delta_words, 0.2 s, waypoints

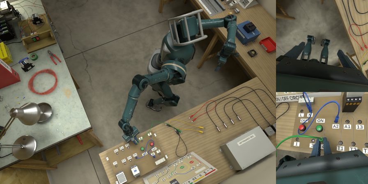R 1 1448 229, 39 82 -42, -74 1 -67, 11. L 621 1283 791, 0 100 0, -34 0 -94, 110. Base. Camera 1532, 1 92 40, 100 -1 0

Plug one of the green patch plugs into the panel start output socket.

R left 1 down 2 tipaway 0 close 11 L right 0
